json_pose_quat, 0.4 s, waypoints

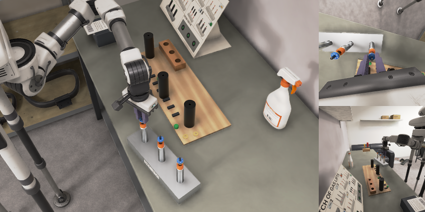R 550 -205 182, 0 0 -100, -45 89 0, 19. Base. Camera 318 -953 1209, 23 58 -78, 91 -42 -4
{"arm": {"position": [0.550, -0.205, 0.182], "rotation": [0.000, 0.233, -0.973, -0.002], "gripper": 0.019}, "base": [0.000, 0.000, 0.000]}

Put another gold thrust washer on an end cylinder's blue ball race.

{"arm": {"position": [0.550, -0.205, 0.186], "gripper": 0.032}}
